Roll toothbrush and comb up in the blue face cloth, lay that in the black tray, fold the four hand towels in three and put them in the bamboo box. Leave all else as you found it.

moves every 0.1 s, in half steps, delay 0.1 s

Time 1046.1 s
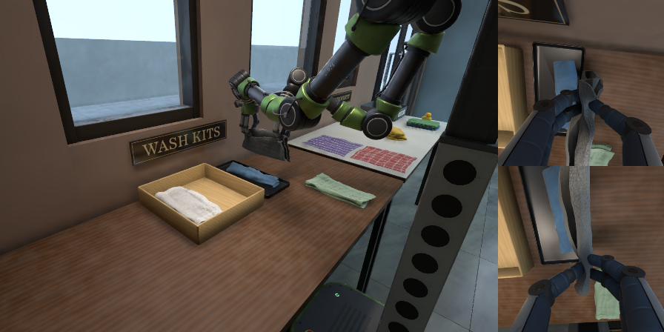C524 R535583518497600502564500577002t500498644i512517646m488517645e623561503 L502587545496600504565500576004t500518643i512497648m488498646e541543458

B500508500
B500520500
L499498495500500500500 B499534500
B499545500
B499554501
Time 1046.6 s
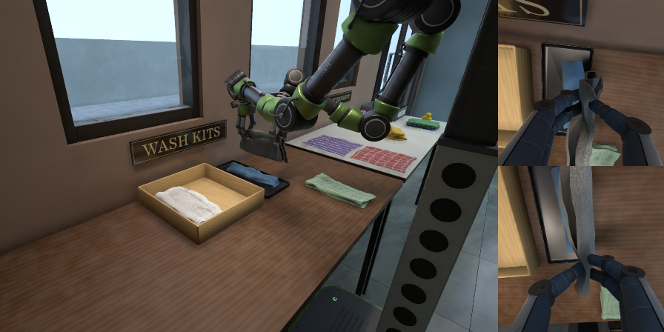C524 R529583511497600502564501576002t500498644i512517646m488516645e618561497 L497587538496600503565500576004t500518643i512497648m488498646e536543452

B499559501
B499561500
B499560500
B499555500
B499547500
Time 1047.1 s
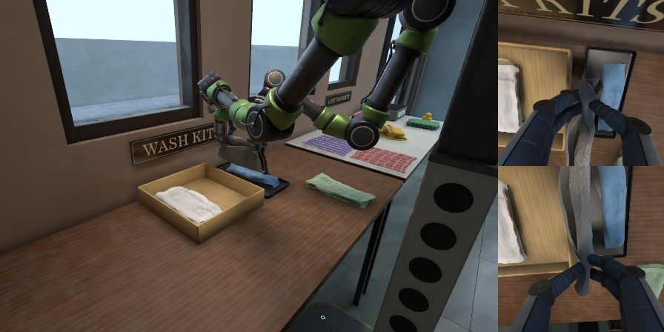C524 R506583482498600502564500577002t500498644i512517646m488516645e595561468 L474587510496600504564500576004t500518643i512497648m488498646e513543423

B499537500
B499525500
B500511500
hold
hold
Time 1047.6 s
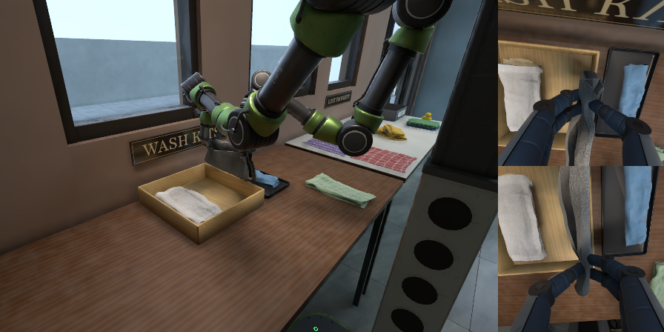C524 R499583473498600503564499577002t500498644i512517646m488516645e588561459 L467587500496600504564499576004t500518643i512497648m488498646e506543414

hold
hold
hold
hold
hold
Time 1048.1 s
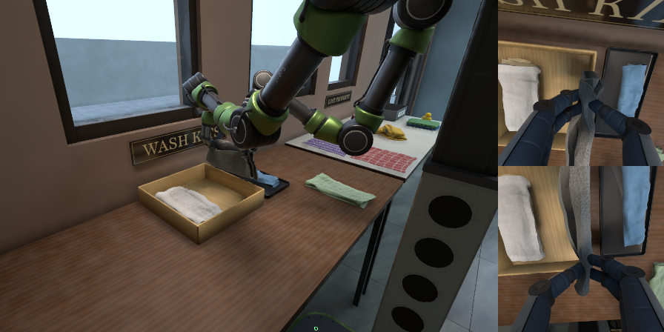C524 R500583474497600502564500577002t500498644i512517646m488516645e588561459 L467587501496600503564500576004t500518643i512497648m488498646e506543414

hold
hold
hold
hold
hold
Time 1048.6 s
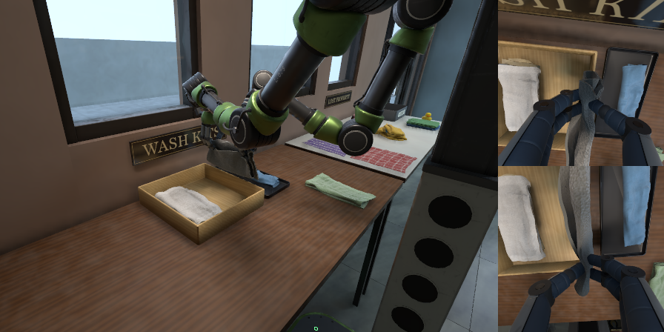C524 R500583474497600502564500577002t500498644i512517646m488516645e588561459 L468587501496600503564500576004t500518643i512497648m488498646e506543414

hold
hold
hold
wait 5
R499502497 L499502495
R496508495 L493506491
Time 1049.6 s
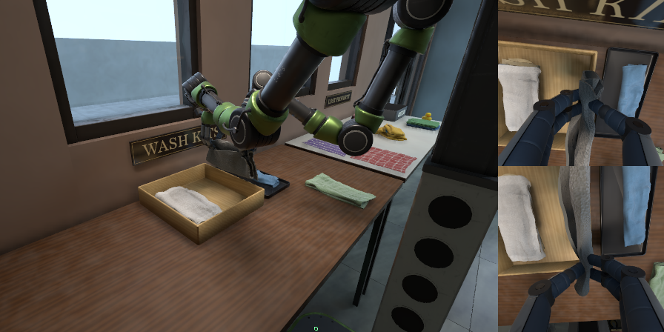C524 R500583474497600502564500577002t500498644i512517646m488516645e588561459 L467587501496600503564500576004t500518643i512497648m488498646e506543414

R492512493 L488510488
R490516494 L485512486
R490520494 L484514484
R491522495 L486518485
R496526495 L488522486
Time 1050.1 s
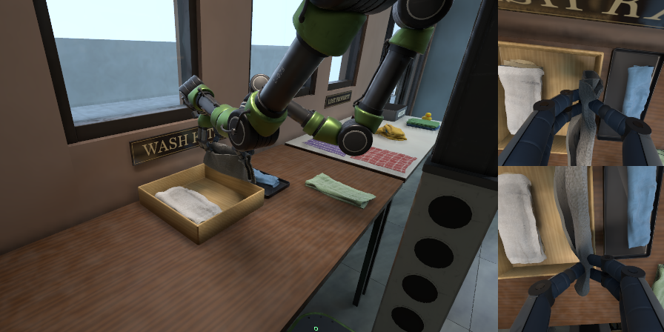C524 R497587473498600502564500577002t500498644i512517646m488517645e587561459 L464590498496600503564500576004t500518643i512497648m488498646e505544413

R498526496 L490524489
R501528498 L492526493
R503528499 L498530496
R503530502 L501532498
R503530502 L503532499
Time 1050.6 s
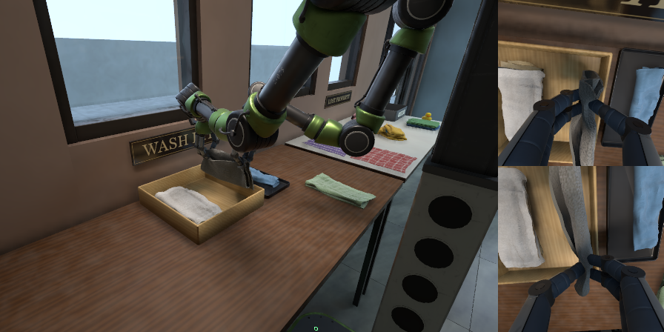C524 R497593473497600502564500577002t500498644i512517646m488517645e589561458 L462597497496600503564500576004t500518643i512497648m488498646e505544412

R503530502 L505532503
R504528500 L505532503
R506528501 L507530504
R505528503 L509530505
R505526503 L508526507
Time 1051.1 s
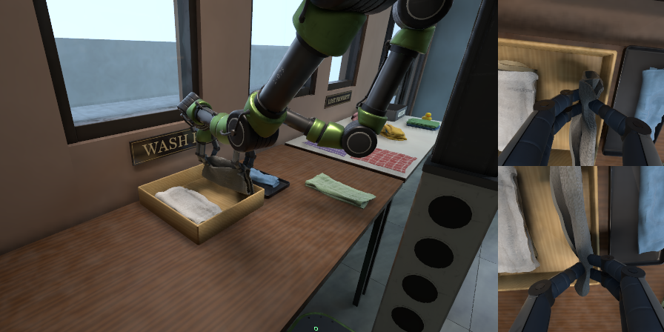C524 R498599474498600502564500577002t500498644i512517646m488517645e590561458 L463603498496600503564500576004t500518643i512497648m488498646e505544412

R505524503 L508524507
R505518503 L507520504
R504514500 L505516503
R503510499 L504510500
hold
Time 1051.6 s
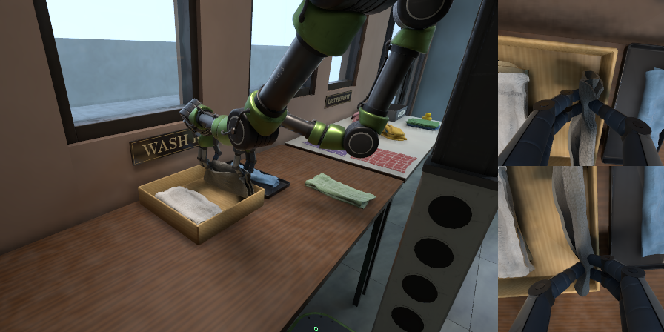C524 R498604474497600502564500577002t500498644i512517646m488516645e592562458 L464609499496600503564500577004t500518643i512497648m488498646e505543413

hold
hold
hold
R499502495 L499502497
R496504491 L497504493
R492508486502502501500 L493508491
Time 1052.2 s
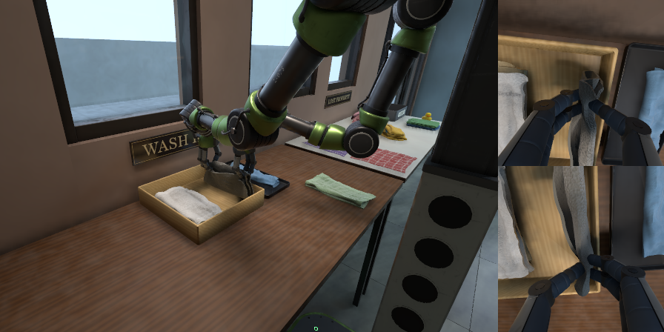C524 R498605474497600502564500577002t500498644i512517646m488516645e592562458 L464609499496600503564500576004t500518643i512497648m488498646e505543414

R487510483503502499500 L491508488503502499500
R484512479504502498500 L489510484504502498500
R484512476505500496500 L487510483504500498500
R482514475505500496500 L488510481505500496500
R482514475505500496500 L487510483505500496500
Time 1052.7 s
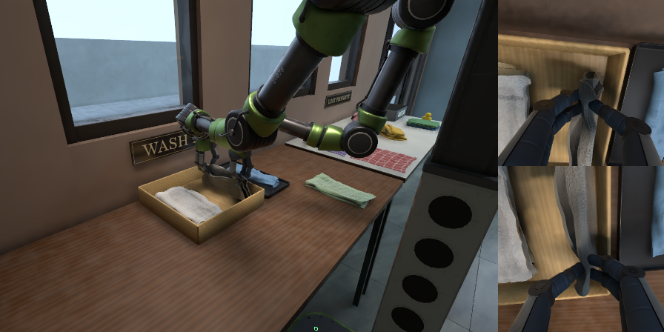C524 R494608470499600505565497576002t500498644i512517646m488517645e589561457 L462612496498600506565497576004t500518643i512497648m488498646e504544412

R484518476505500496500 L485512482505500496500
R486520477507500497500 L487514483505500496500
R484522479507500497500 L489516484505500496500
R486522480505500496500 L489516484507500497500
R484522479505500496500 L490516485507502497500
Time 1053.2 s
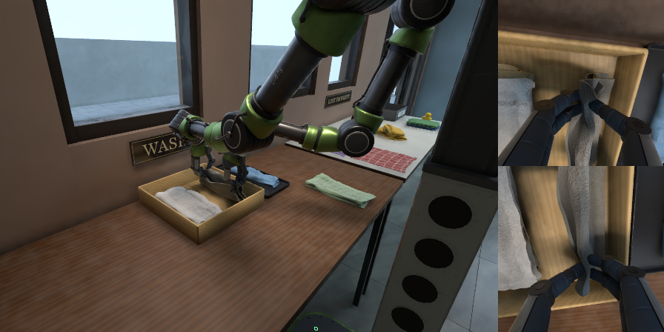C524 R491613465503600509565491576002t500498644i512517646m488517645e585560456 L459615493501600509565492576004t500518643i512497648m488498646e502544409

R486524480505500496500 L490518485507502497500
R486524480507500497500 L492518486505500496500
R487524483 L491518488505500496500
R490524482505500496500 L491518488506500494500
R490526485505500496500 L491518488508500495500
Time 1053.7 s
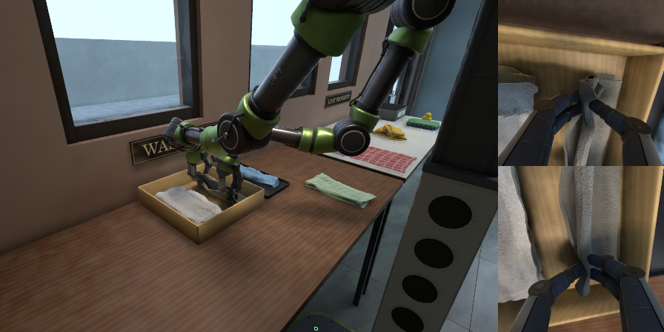C524 R488618462505599513564487575002t500498644i512517646m488517646e582559455 L457619490504599513565488575004t500518643i512497648m488498646e500544408

R492524486505500496500 L493518489507500497500
R491522488504500498500 L496518491505500496500
R494518490 L497514493
R497516493 L499510495
R499510495 L500506496
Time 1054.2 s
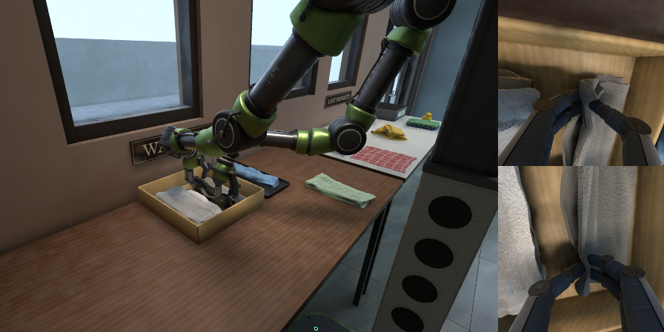C524 R485623459508598516564483575002t500498644i512517646m488517646e578558455 L455624488507598517564483575004t500518643i512497647m488498646e497543408

hold
L501500498
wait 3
R501496498 L499496497
L499494495
R499494497 L497494493
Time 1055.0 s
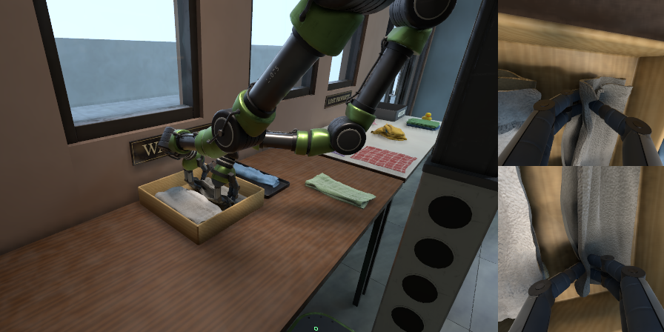C524 R485624459508598516564483575002t500498644i512517646m488517646e578558454 L455624488507598517564483575004t500518643i512497647m488498646e497543408

L497494493
L499496495
hold
hold
hold
